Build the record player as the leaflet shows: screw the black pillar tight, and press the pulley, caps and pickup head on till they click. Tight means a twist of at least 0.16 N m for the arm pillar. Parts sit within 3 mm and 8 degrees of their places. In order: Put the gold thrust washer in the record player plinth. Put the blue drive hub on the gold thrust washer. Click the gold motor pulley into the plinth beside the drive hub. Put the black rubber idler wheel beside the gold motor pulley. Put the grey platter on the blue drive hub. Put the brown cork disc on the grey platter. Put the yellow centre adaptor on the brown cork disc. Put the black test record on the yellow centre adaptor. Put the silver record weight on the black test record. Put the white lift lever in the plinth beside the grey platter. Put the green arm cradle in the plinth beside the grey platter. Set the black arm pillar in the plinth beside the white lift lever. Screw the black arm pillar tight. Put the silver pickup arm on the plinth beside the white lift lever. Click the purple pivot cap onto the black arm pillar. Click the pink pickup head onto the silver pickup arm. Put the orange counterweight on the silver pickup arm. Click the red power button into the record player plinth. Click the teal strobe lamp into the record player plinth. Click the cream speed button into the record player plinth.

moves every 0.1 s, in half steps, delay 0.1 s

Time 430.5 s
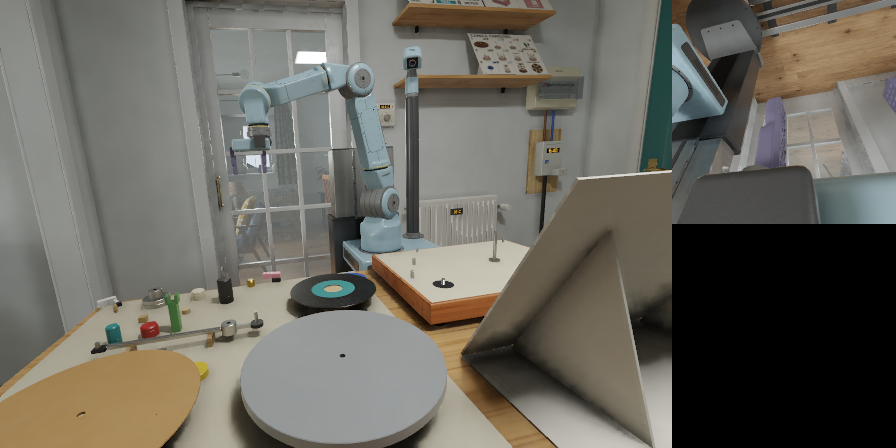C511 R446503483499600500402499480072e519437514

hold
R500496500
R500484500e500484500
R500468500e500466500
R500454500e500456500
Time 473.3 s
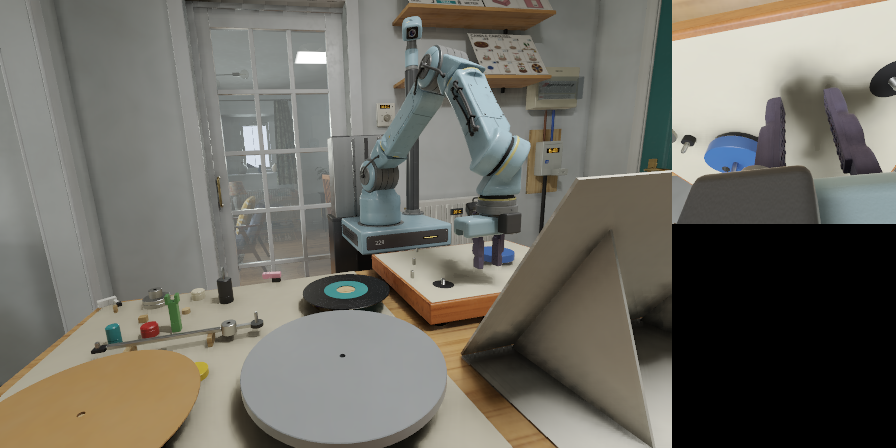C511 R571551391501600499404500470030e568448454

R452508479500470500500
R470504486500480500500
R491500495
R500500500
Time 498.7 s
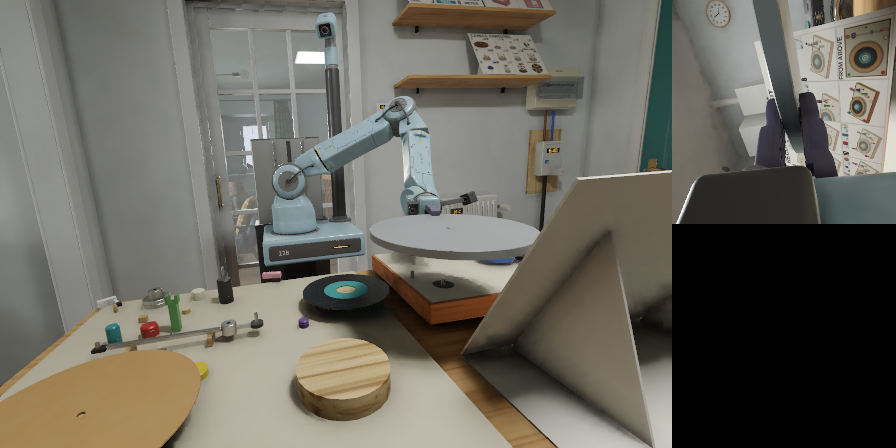C511 R550528401492501400500600501012e554468506

R564514586498484501500e502504566
R567514589496484502500e501508571
R567514589496484500500
R567514589497482499500
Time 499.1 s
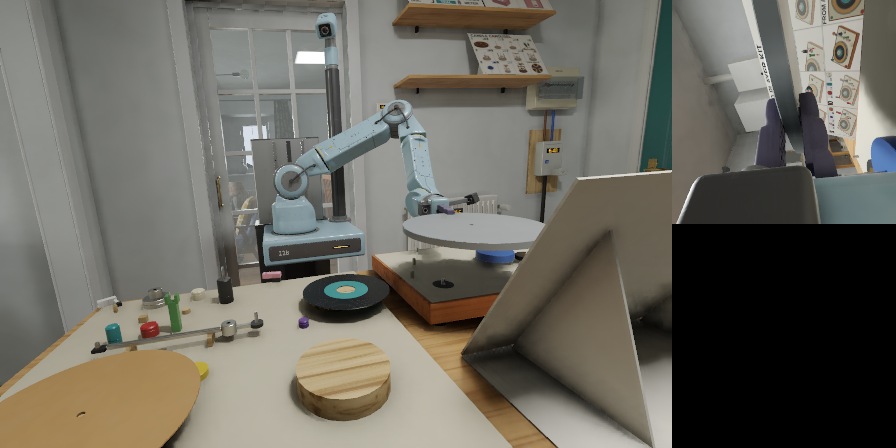C511 R564531420504502400500600501012e553468521

R567514589497482499500
R566512585496484500500
R562514582496486500500
R548516564497488499500
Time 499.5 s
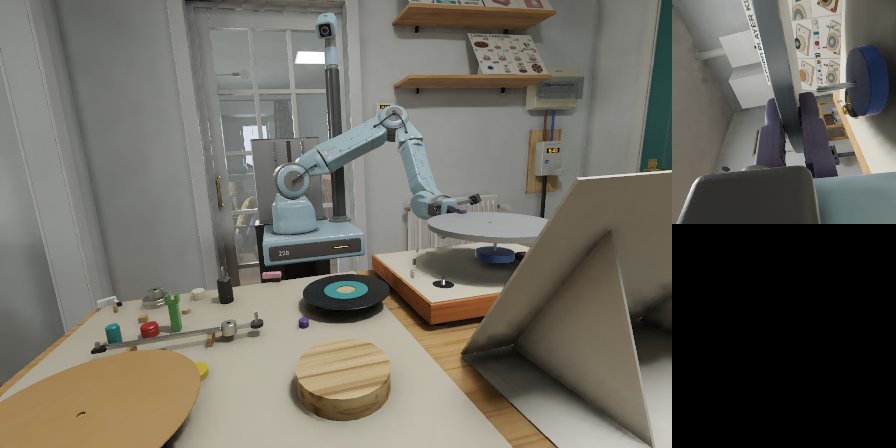C511 R579535439517502401500600501012e552470535

R530514542497490499500
R514508518
R505502507
hold
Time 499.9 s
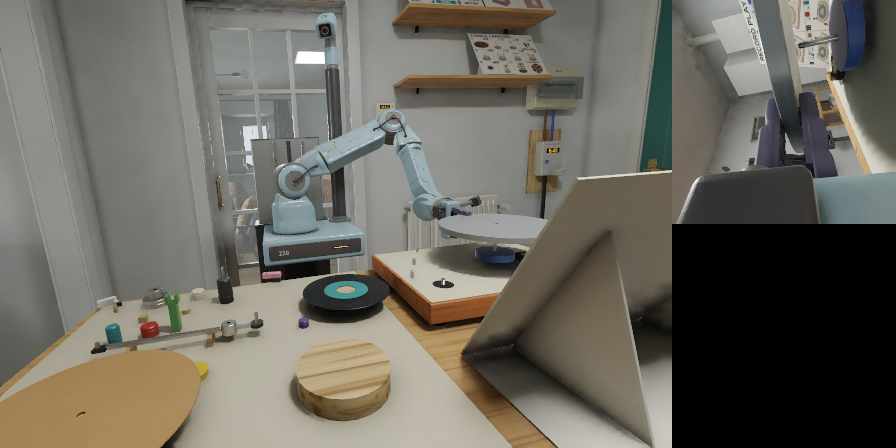C511 R583537445521502402500600502012e551471538

R499498498496500500500
hold
R500500500495500498500
R501504502494500496500
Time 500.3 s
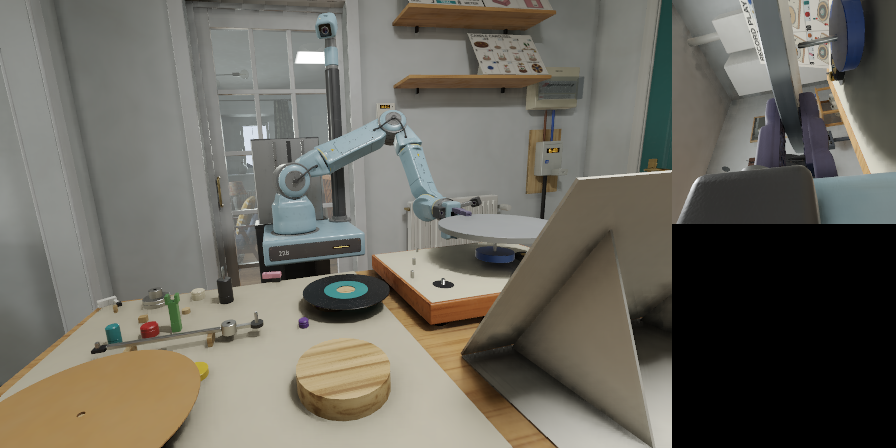C511 R583537445521501402500600501012e552472538

R502508504
R501508502
R500508500496500500500
R500510500
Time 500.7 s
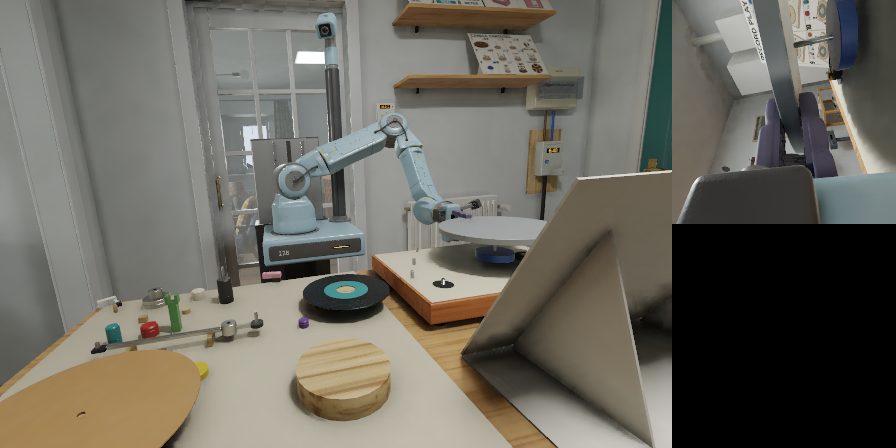C511 R583539445521499402501600499012e553475539

R500518500
R500526500
R500536500
R499540498
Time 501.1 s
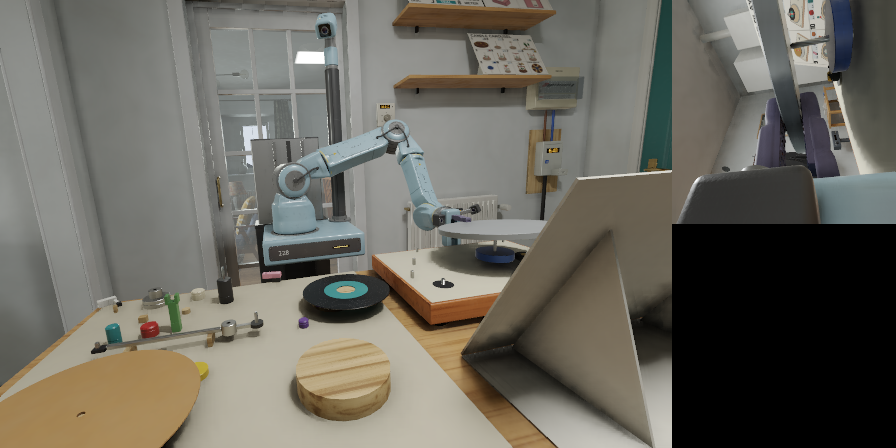C511 R583542445521494402502600495013e554480540

R499540498
R500536500
R502528499
R500526500
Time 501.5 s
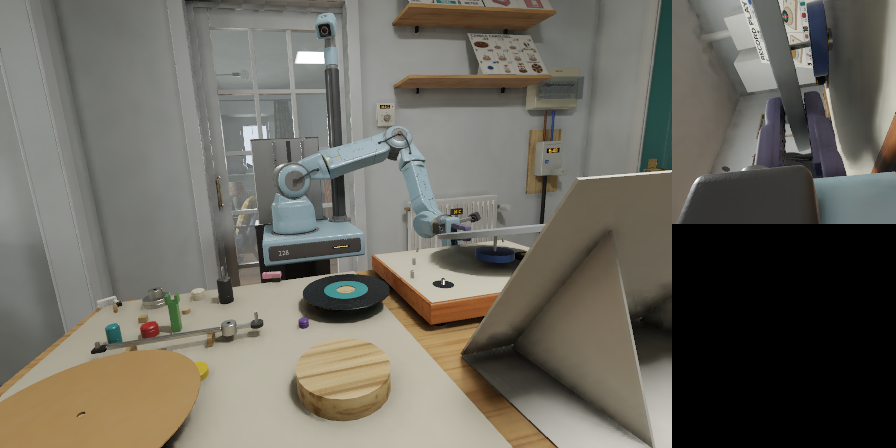C511 R583547445521493402503600494016e556486539

R501524502
hold
R501520502
hold
R501518502
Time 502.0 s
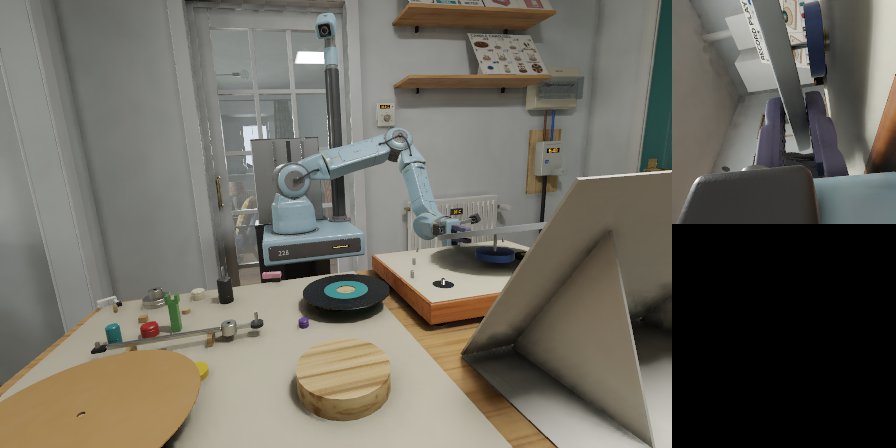C511 R583548445521493402503600493017e557487539

R501510502
R501500502
R499492503
R499484503
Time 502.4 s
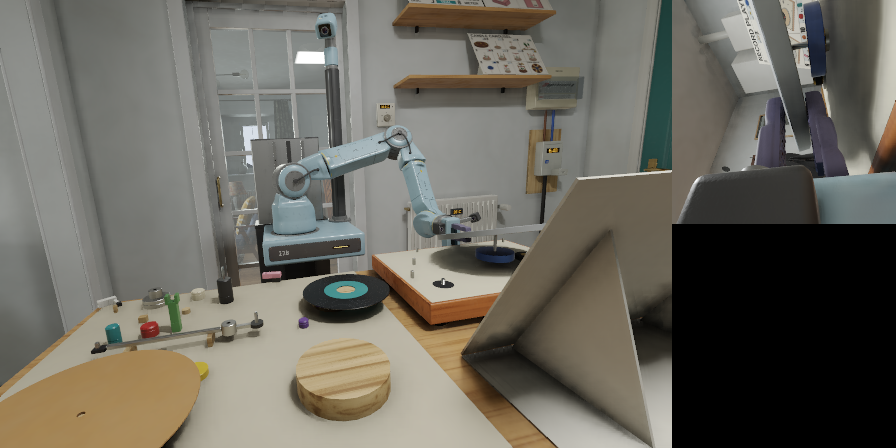C511 R583546445521496402502600496016e556483539

R500482500
R499480498
R499480498
R499474498
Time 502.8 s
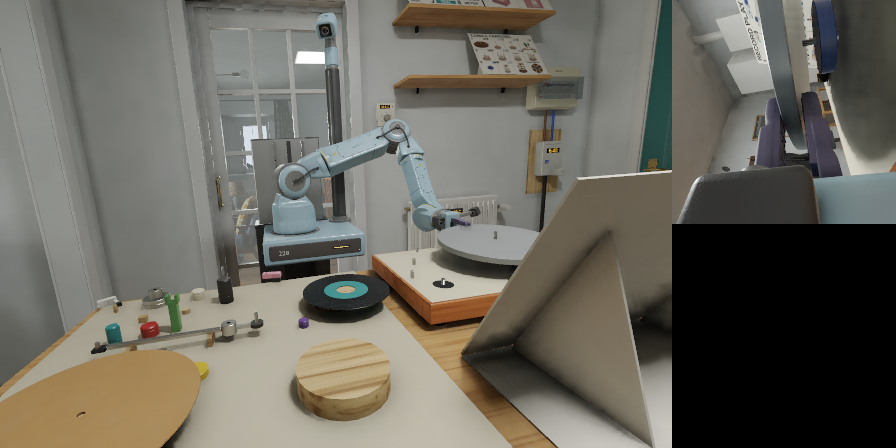C511 R583544446521499402501600499014e554479539

R499476498
hold
hold
R499496503
R499504503
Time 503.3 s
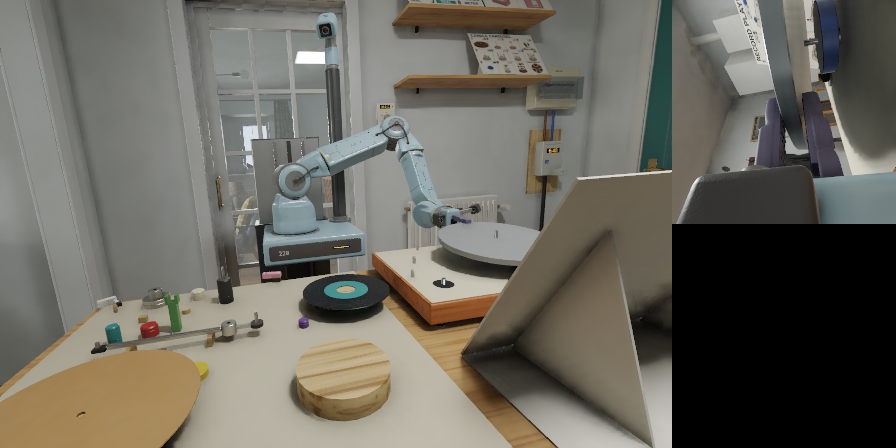C511 R583542445521500402500600501014e554477539

R498510501
R499510498
hold
R499506498
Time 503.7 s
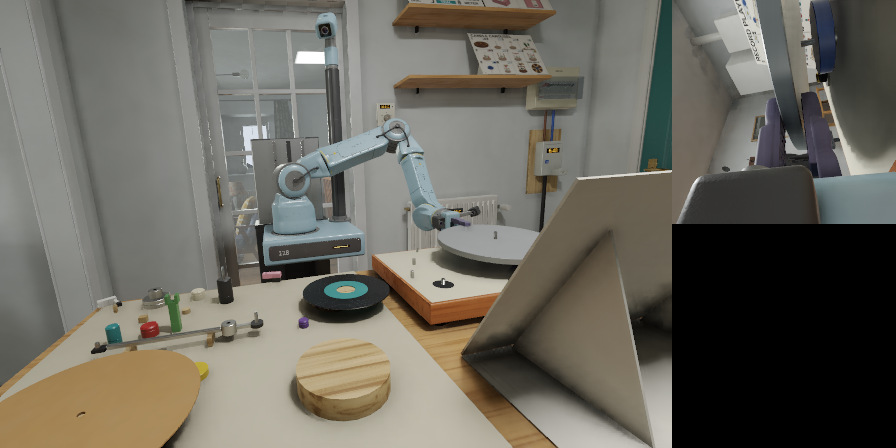C511 R583544446521500402501600500013e554479539

R499502498
hold
hold
R499504498
R499510498
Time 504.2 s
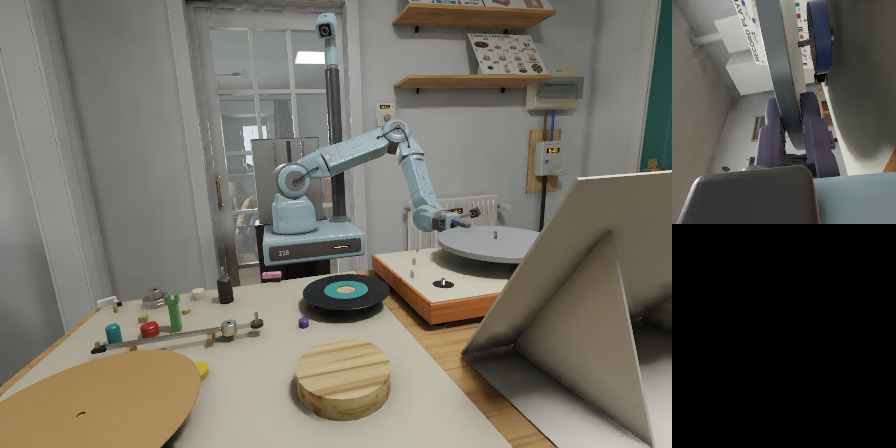C511 R583545446521499402501600500013e555480539

R499512498
R500512500
R500510500
R500508500
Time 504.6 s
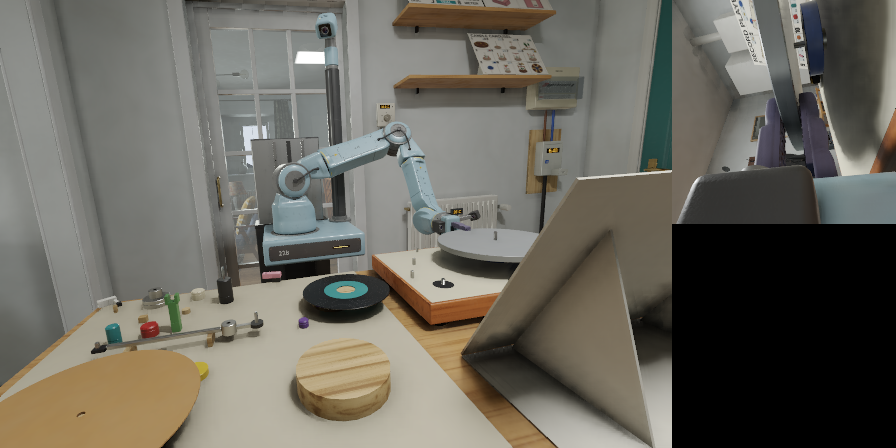C511 R583548445521500402501600500012e556482539

R498508501
R498508501
R500504500
hold
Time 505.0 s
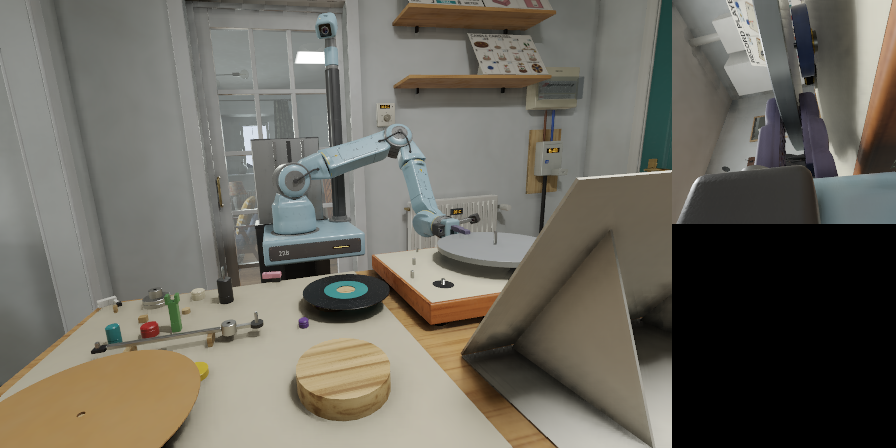C511 R583550446521500402501600500012e556484539

hold
hold
R500500500500500500510
R498500501500500500506
hold
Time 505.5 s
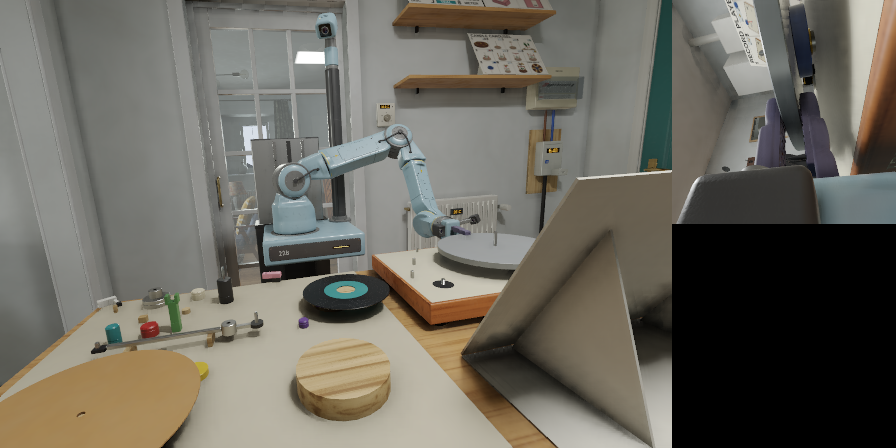C511 R583550445521500402501600501016e556483538

hold
hold
R501496502
R499496509
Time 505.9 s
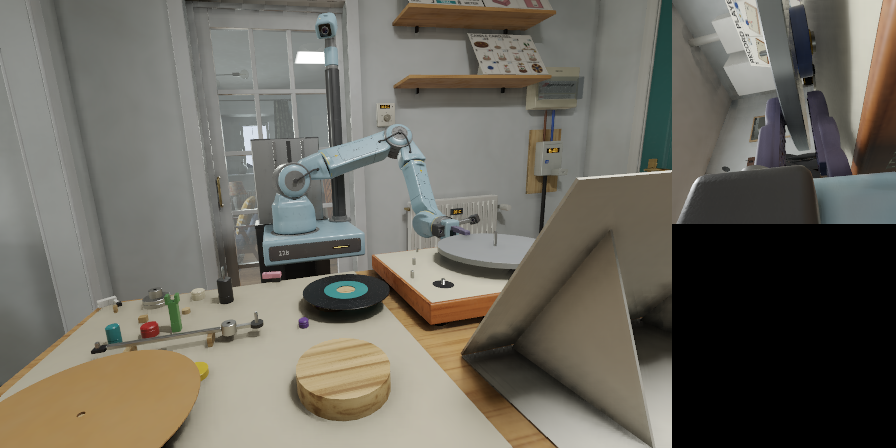C511 R583550446521500402501600500018e556484539

R495498519
R494500526
R494500528
R494500528
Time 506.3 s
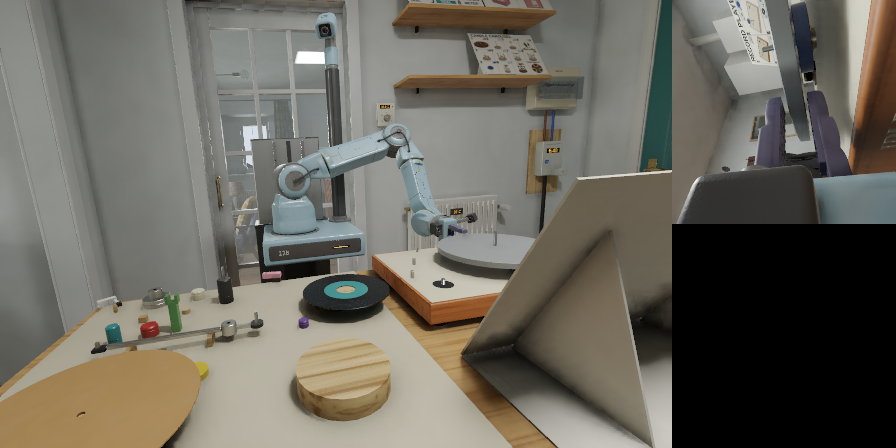C511 R582549450521500402501600500018e554483542

R493500529
R495500524
R498500512
hold
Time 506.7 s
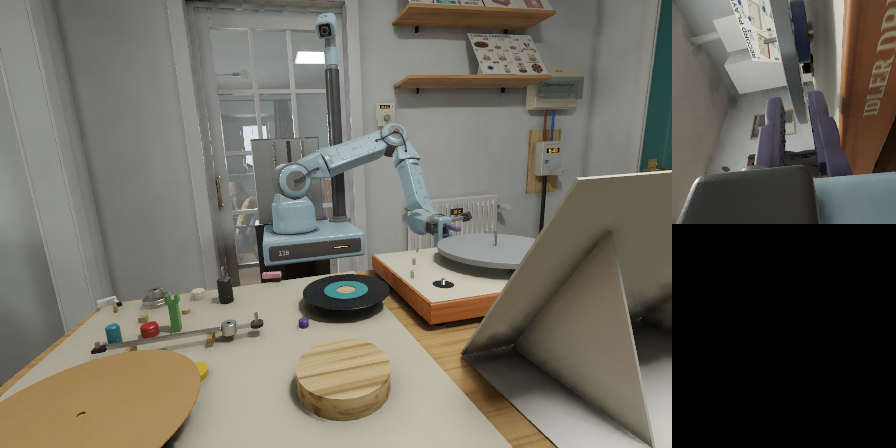C511 R581549455521500402501600500018e553482546

hold
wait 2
R501502497
hold
hold
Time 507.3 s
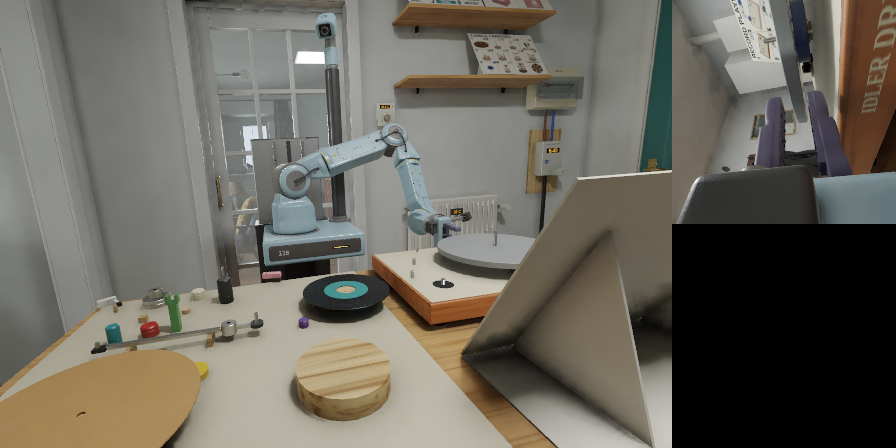C511 R581550455521500402501600500018e553482545

hold
R493474494502502495508
R485450485504504488500
R471444471506508478500
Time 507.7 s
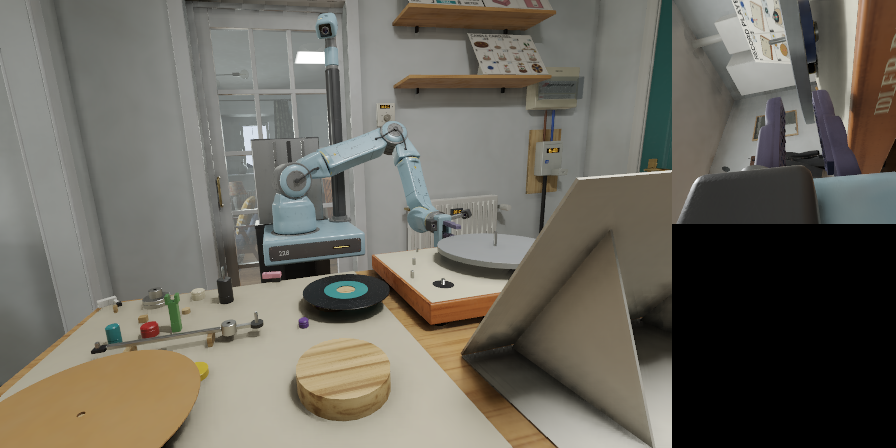C511 R580544454519500402505600501026e552477544

R462452461509512470500
R455464454510514466500
R456478456508516466500
R456486456508516466500
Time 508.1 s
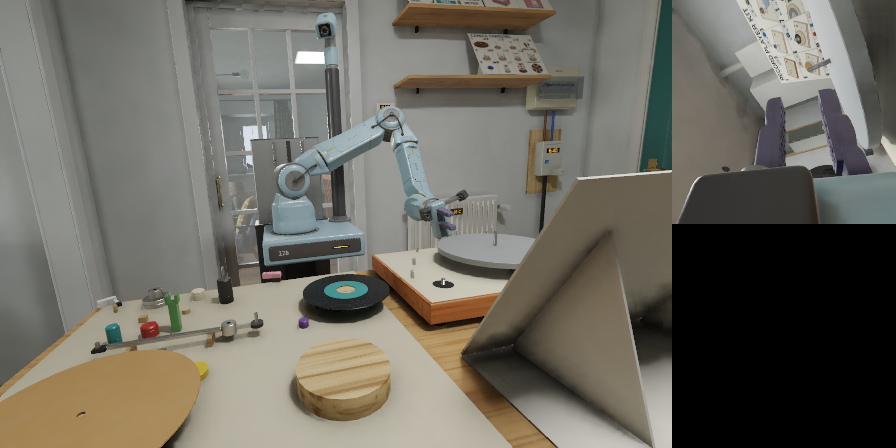C511 R571537445510503401529596506026e550467536

R456488456510516466500
R456490456508514466500
R457492455507514465500
R457492455507516465500
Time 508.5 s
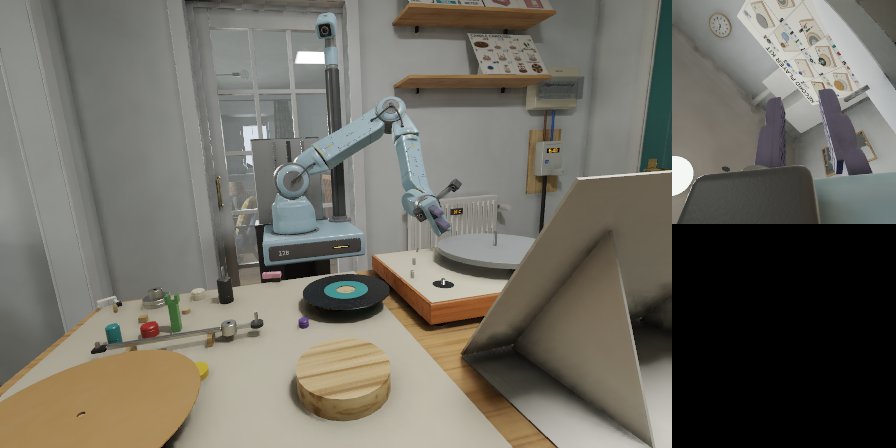C511 R561534435500508400553584507026e549461526

R456490456508516466500
R456494457506516467500
R456498457503516466500
R458504457501518467500
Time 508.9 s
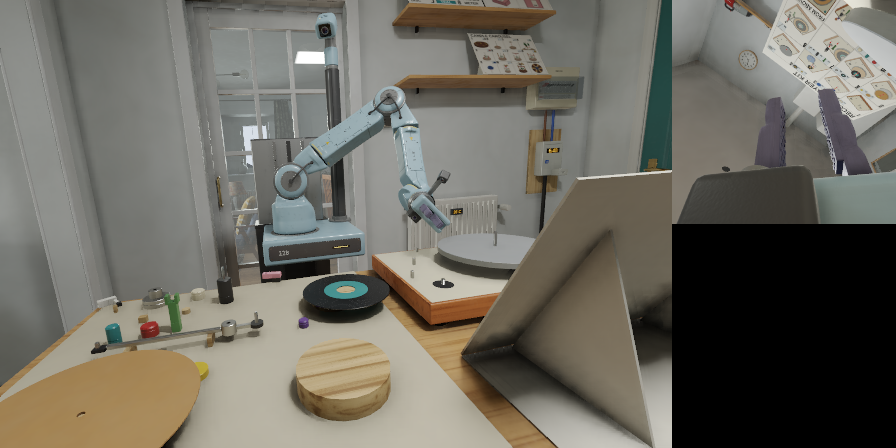C511 R551533425491513401574567502026e547456515

R456506457501518467500
R456508457501518467500
R456510456500518468500
R456510456496520469500
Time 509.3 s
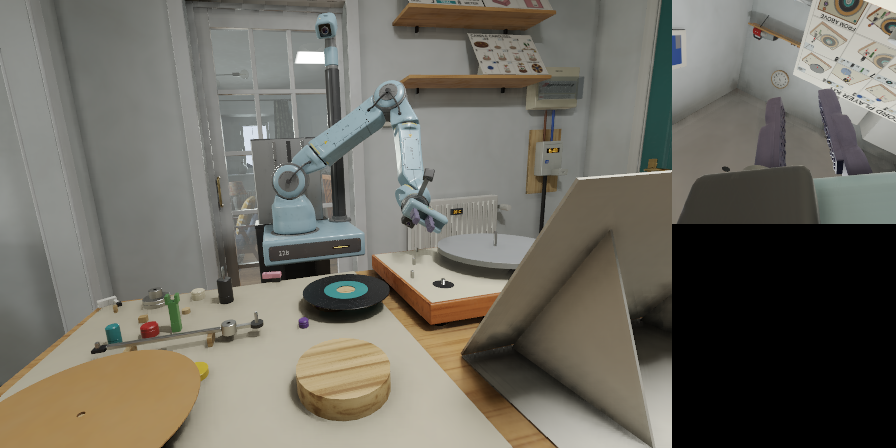C511 R542535416481518403588546491026e546455503

R456510457494520470500
R456508457493520468500
R456508456491520469500
R456508456492520471500
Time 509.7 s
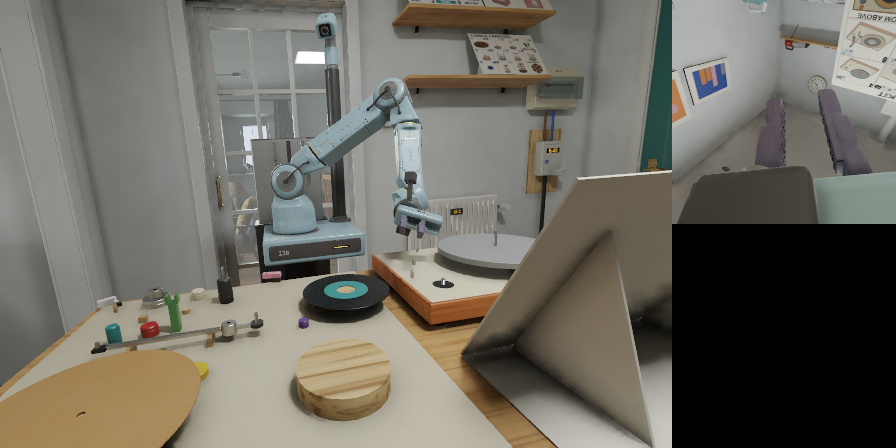C511 R532537406470518406594524475026e545456492

R456508456491522469500
R456508457490522470500
R456510457490522472500
R456510457490520470500
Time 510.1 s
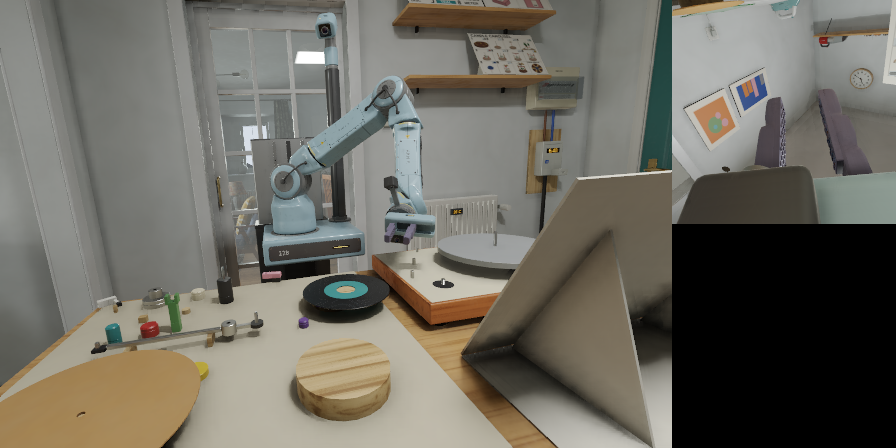C511 R522538397459520411591500458026e543458481

R460510460490518472500
R476506478495512483500
hold
R500498500
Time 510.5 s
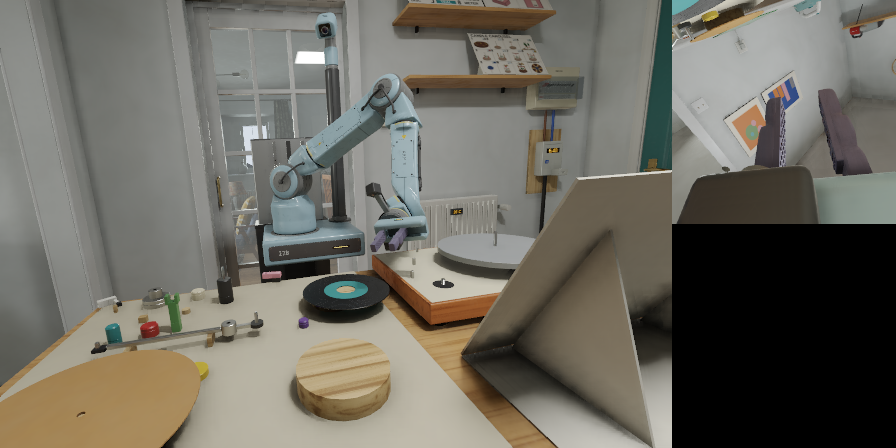C511 R517540391454522414586486450026e540458474

hold
R497500497499502498500
R482504482497510488500
R464508465493516477500
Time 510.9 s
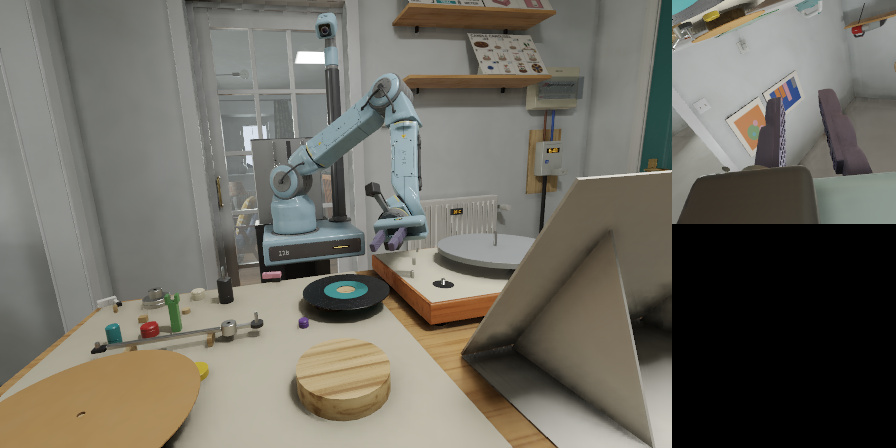C511 R515540390452523415583482448026e539458472

R456512457490520472500
R456512457491522469500
R456510457490522470500
R456510457488522470500
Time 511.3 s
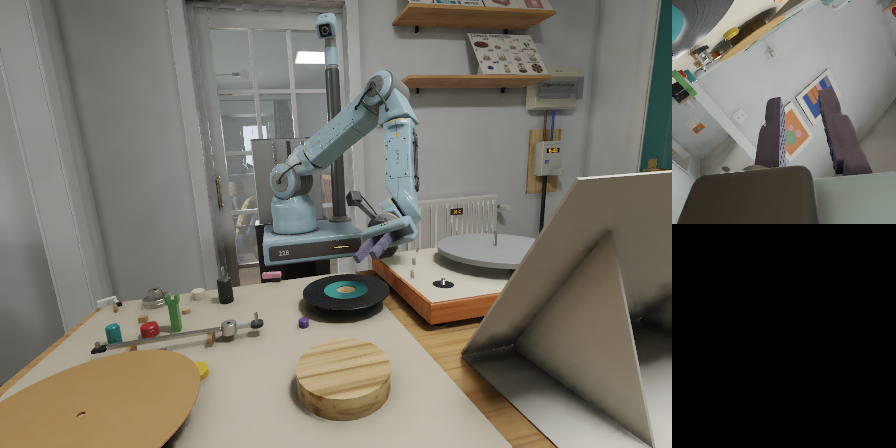C511 R506542380444528422568461438026e533459461

R456510457486522471500
R456508456485522474500
R456508456486522476500
R456510456484524476500
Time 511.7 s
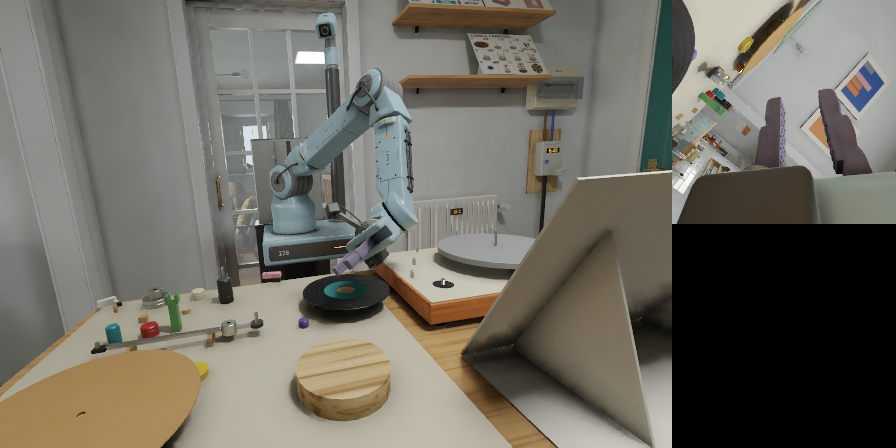C511 R496544371438532428547442433026e527461452

R456510457480524478500
R457508459479526481500
R456508457479526481500
R456510457479524481500
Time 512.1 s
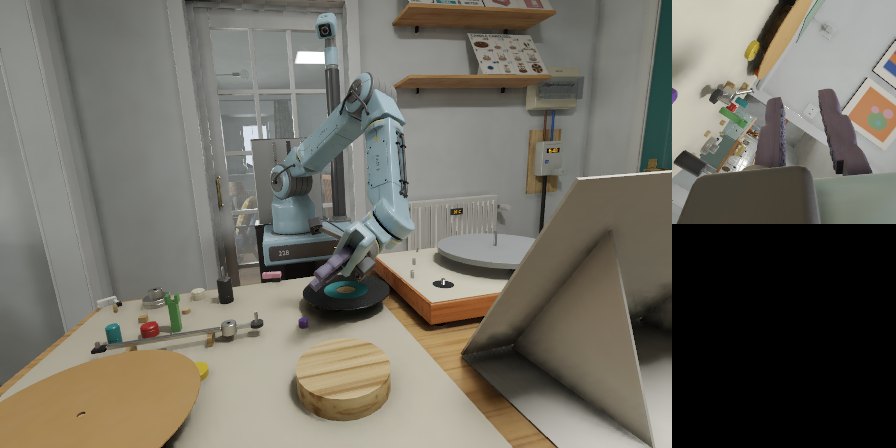C511 R486546361430532437524426437026e521466443

R457508459479524481500
R457508459479526481500
R456508457479526481500
R456510457480524482500
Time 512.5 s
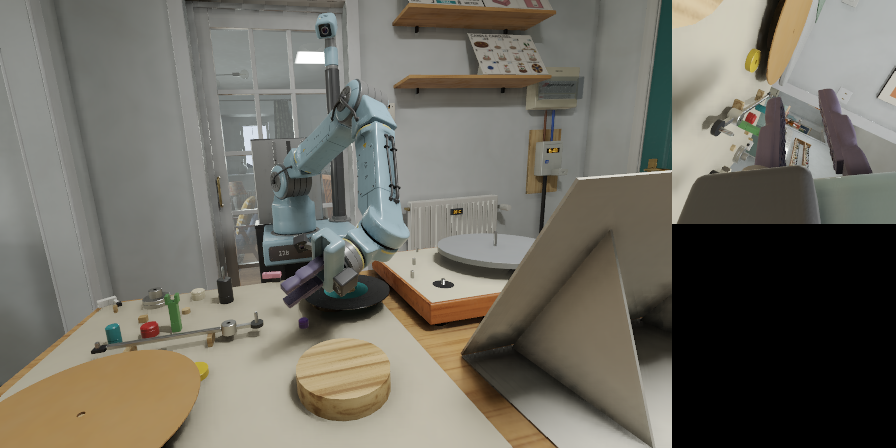C511 R478548353424533445503416446026e517470436

R457510459480524482500
R457510459480526482500
R459508459480526482500
R459510459477526481500
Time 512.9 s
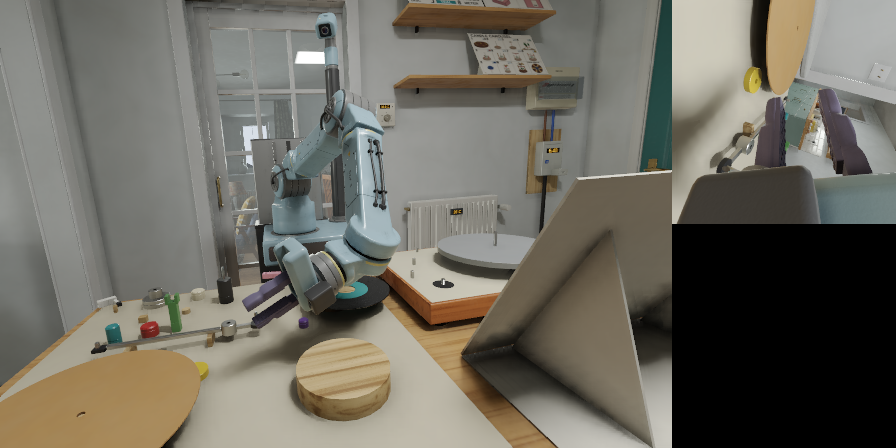C511 R467550343418536456479409463026e507478426

R459510459479524481500
R460514460480524482500
R468522470484518487500
R482530482490512491500
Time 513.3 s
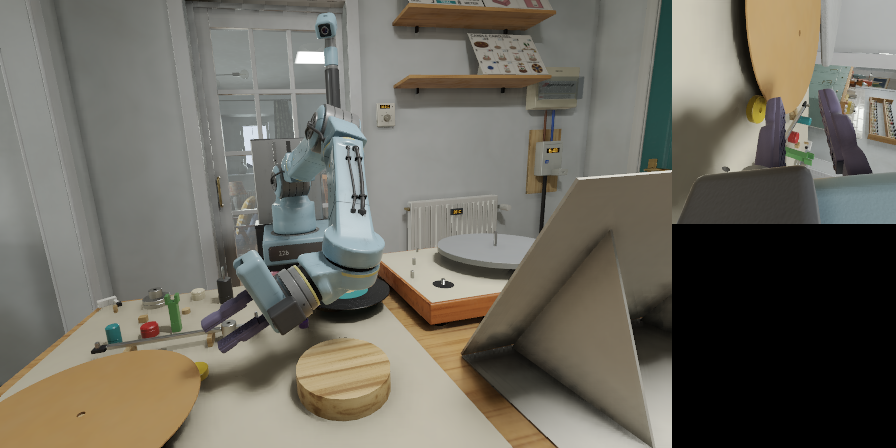C511 R459553335416541465463409482026e499487420

R492520490
R497508497
hold
hold
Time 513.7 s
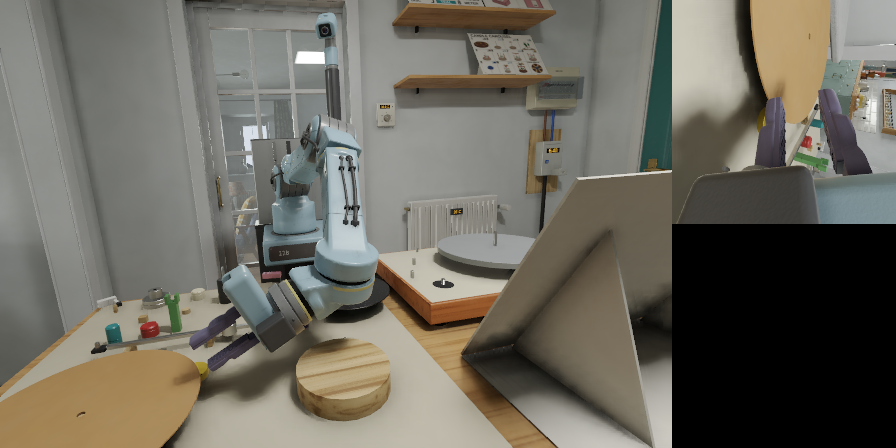C511 R458556334416542466461409484026e497490418

R502522499
R499540498
R487538495
R475522491
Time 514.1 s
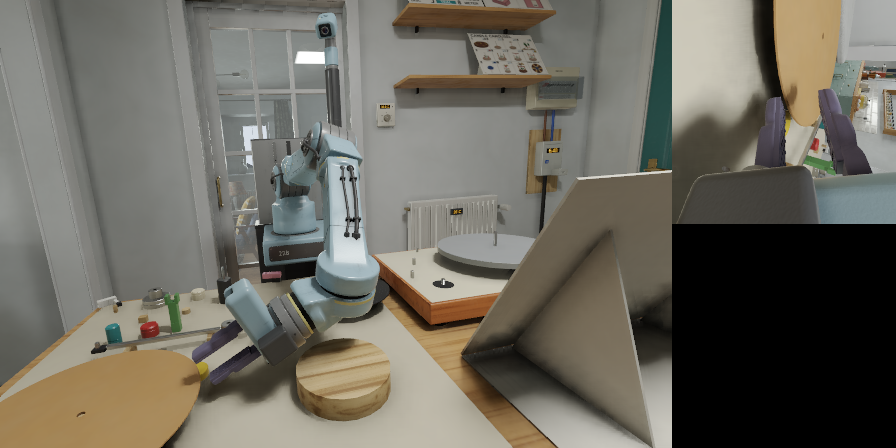C511 R457562333416542466461409484026e497495417

R469514489
R471512488498500501491e473514487
R479496491496500506500e490508496
R490478496495500513489e510504504
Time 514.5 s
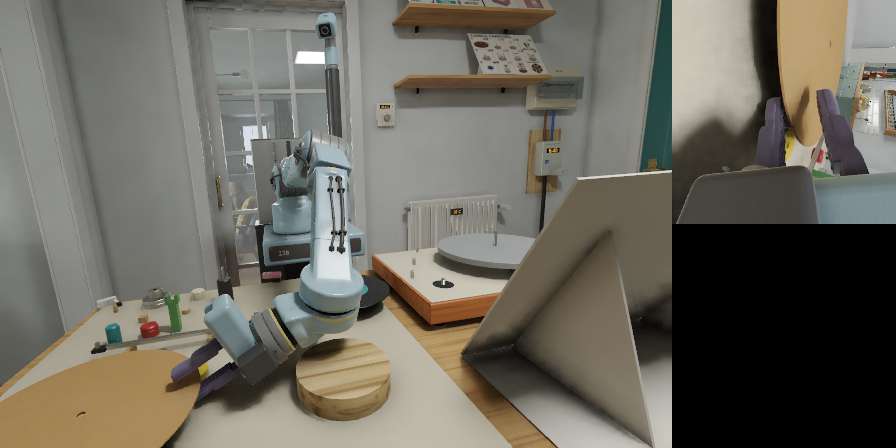C511 R452564331415541466462409485021e493497415

R499470498493500520500e518508506
R497468499491500521496e522510506
R495468498491500521500e522512506
R496470500491500521500e516514502
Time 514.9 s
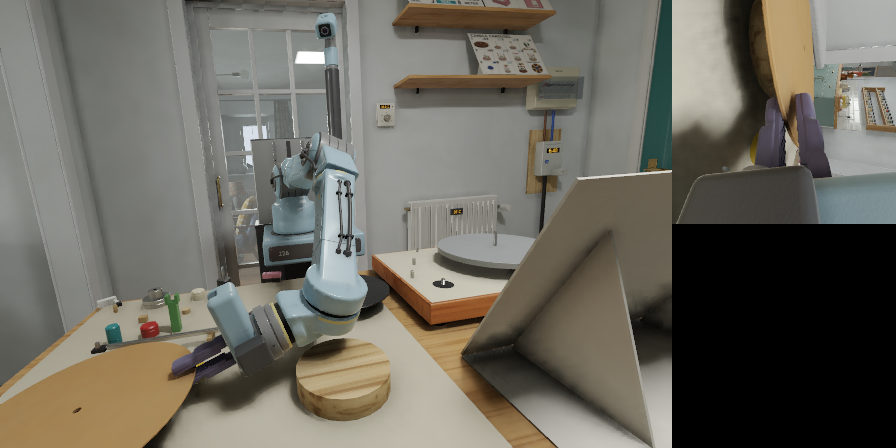C511 R450556330410525464477403491009e497499416

R499484498e510508502
R500494500
hold
R500500500500500500491
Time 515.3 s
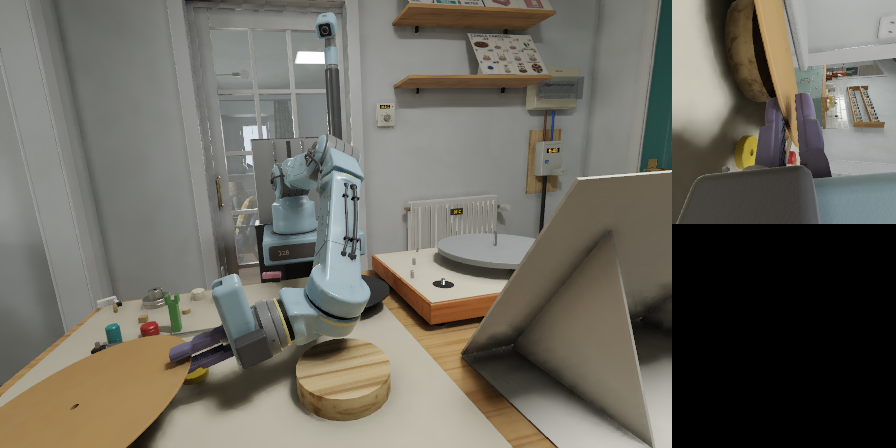C511 R450554330409519463482402493009e498500417

hold
hold
hold
hold
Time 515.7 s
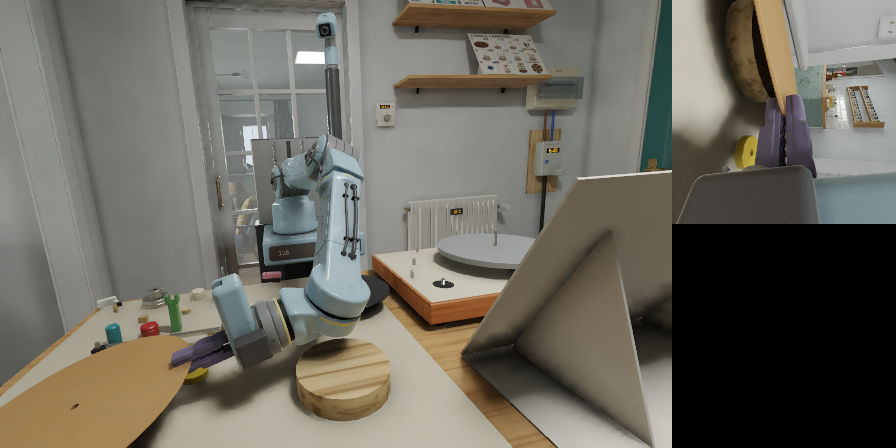C511 R450554330409519463482402493002e498500417

hold
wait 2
R498482501496500512500
R500462500490500524500
R507454506488498524500
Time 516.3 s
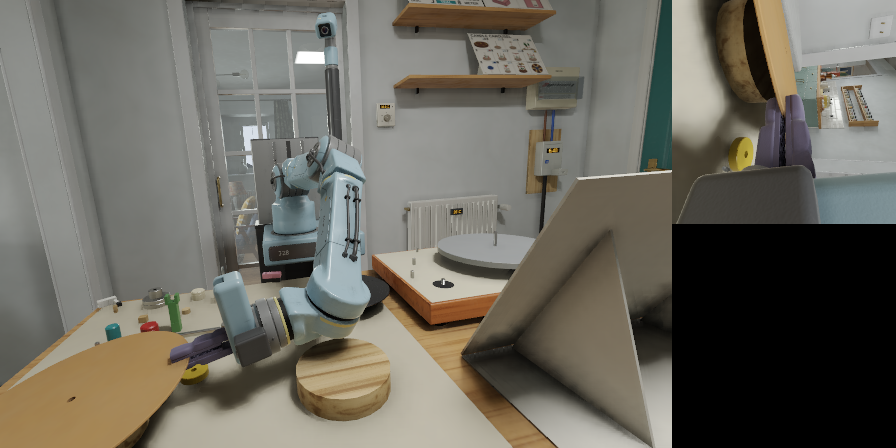C511 R450550330408510463490401496002e500502417

R517456515491494521500
R543466536495488513500
R566480555498480505500
R580486568500476500500
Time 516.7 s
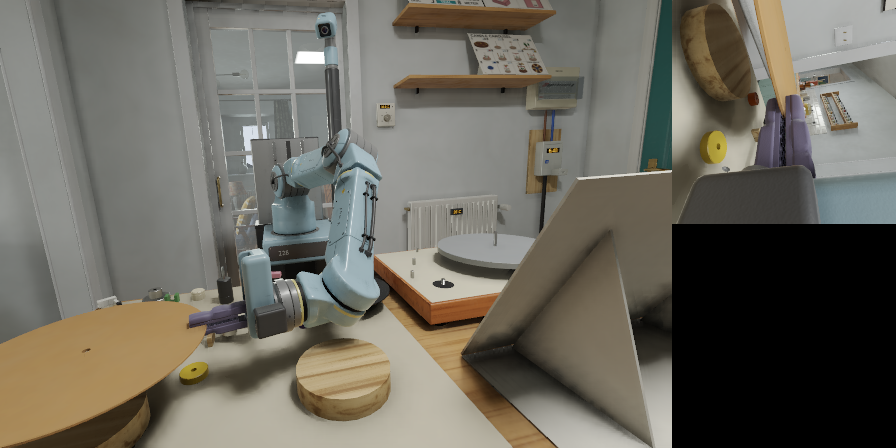C511 R459544338411500454500400500002e512494424

R581488570500476500500e569438562
R583488570500476500500
R583488570500476500500
R583488570500476500500
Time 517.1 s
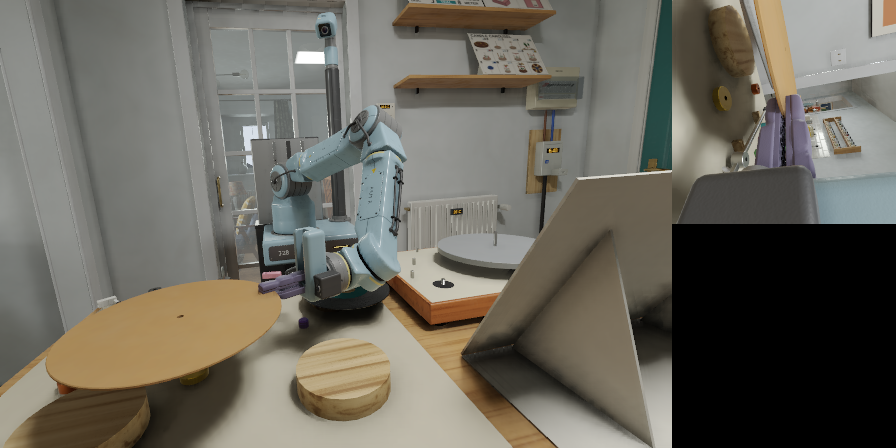C511 R477541353422500438500400500002e527482439

R582488568500476500500
R582488568500476500500
R586490571500474500500
R583494570501476502500
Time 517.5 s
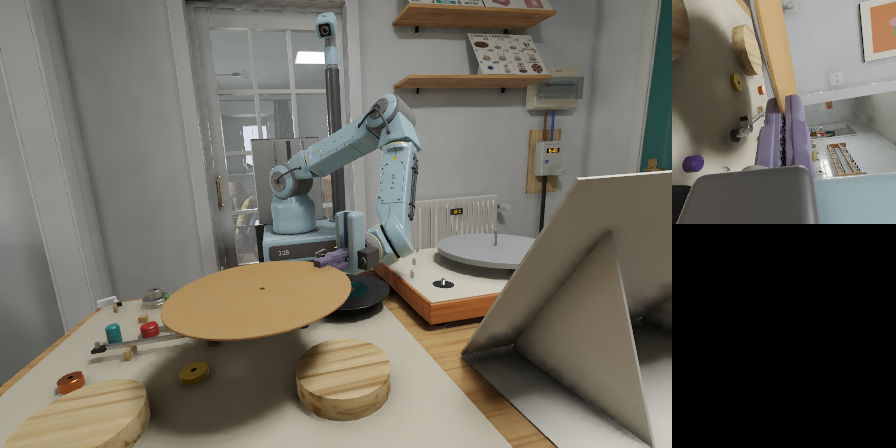C511 R493539366433500425500400500002e536476451

R582496568500476500500
R584498571500474500500
R584500571500476500500
R583500570498476501500
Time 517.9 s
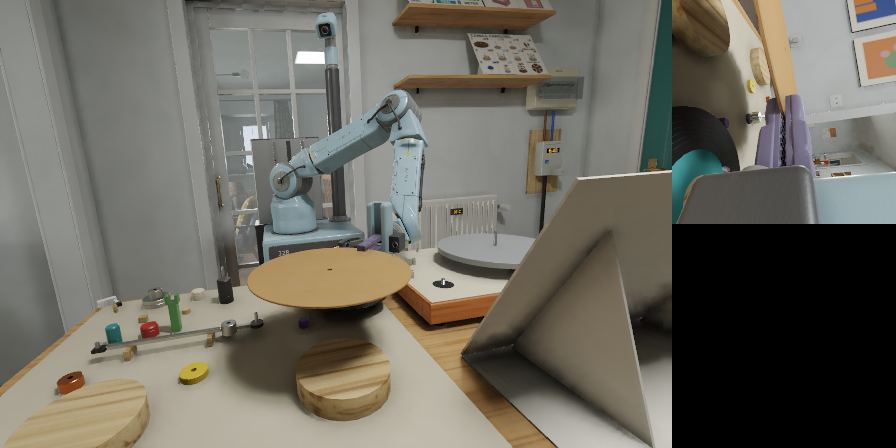C511 R513539384451501413500400499002e546470471

R584500571498474501500
R584500571500474500500
R584500571500476500500
R586500571500476500500
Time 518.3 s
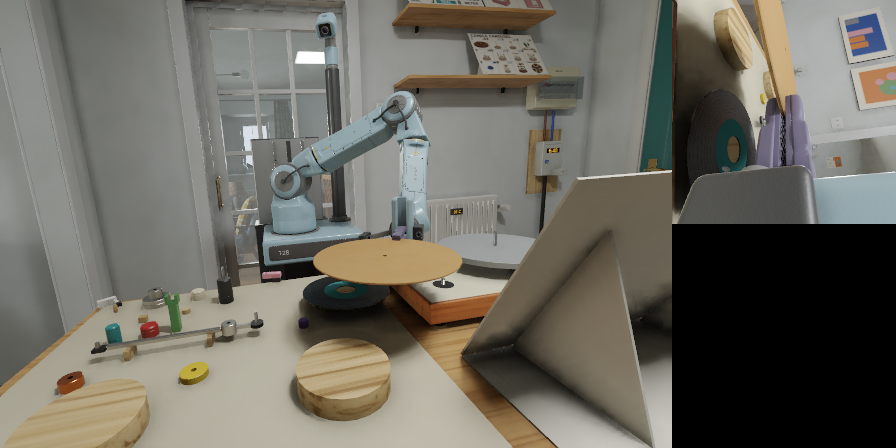C511 R532538399468500405500400500002e550468486

R586500572500474500500
R586500572500474500500
R584500571500476500500
R585500573500476500500
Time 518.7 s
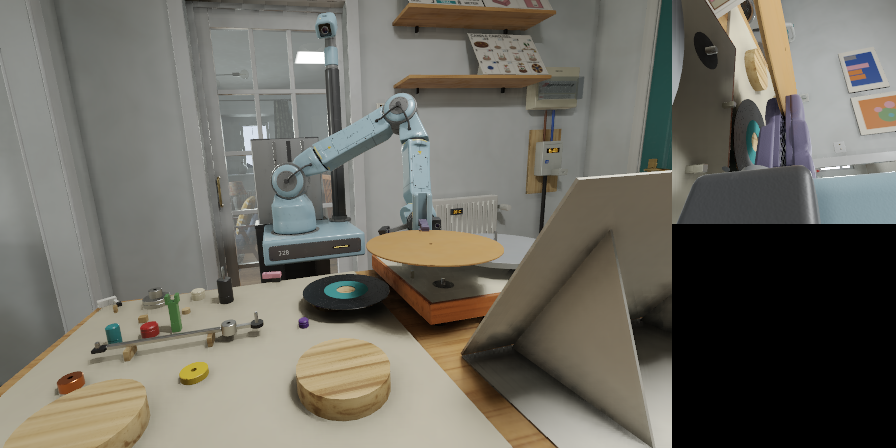C511 R548538413485500401500400500002e552466498

R585500575500474500500
R587500574498474501500
R586500572498474501500
R585502573500474500500
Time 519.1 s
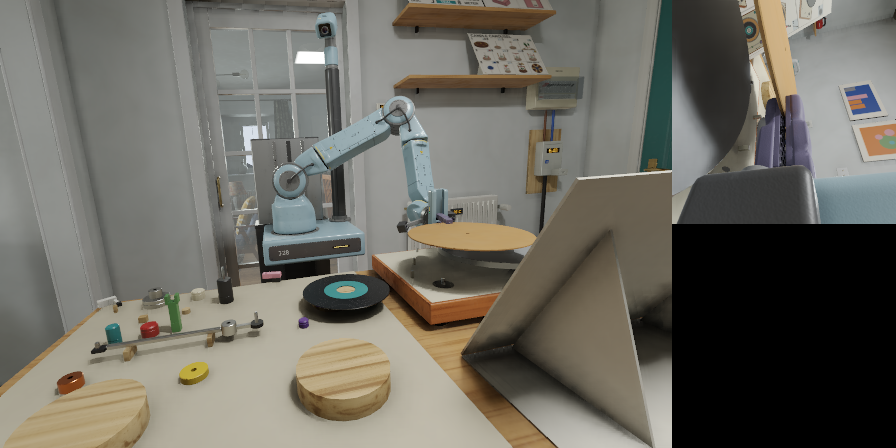C511 R569538431506500400500400500002e553466514

R579502571500476500500
R562506555500482500500
R538510534500488500500
R520508516
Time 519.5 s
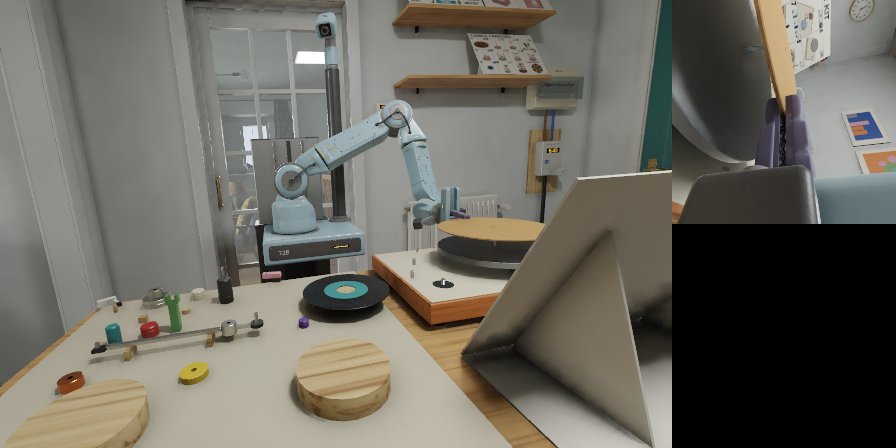C511 R583540443520500402500400500002e553467522

hold
hold
hold
hold
R499502503499500498500
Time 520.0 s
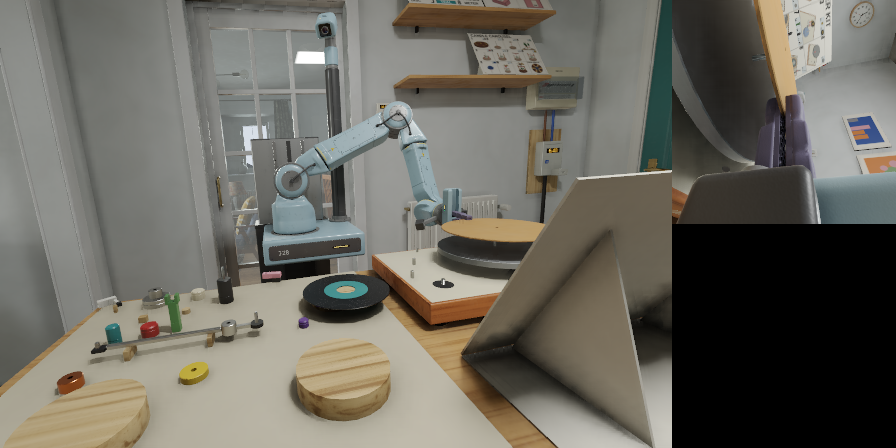C511 R584540444520500402500400500002e553467523

R500506506
R500508506
R501510502
R500510500
